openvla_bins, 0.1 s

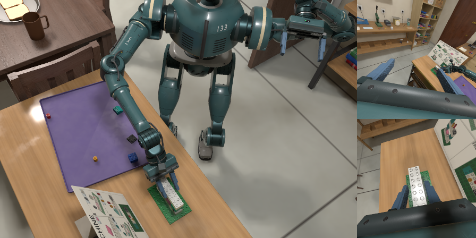R -29 251 1250, 33 89 33, -83 43 -34, 41. L 396 -208 1142, -18 96 -23, -98 -18 3, 110. Base. Camera 1264, 6 -56 -82

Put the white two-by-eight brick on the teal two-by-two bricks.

128 127 126 128 128 128 96 128 128 128 128 128 128 255 128 128 128
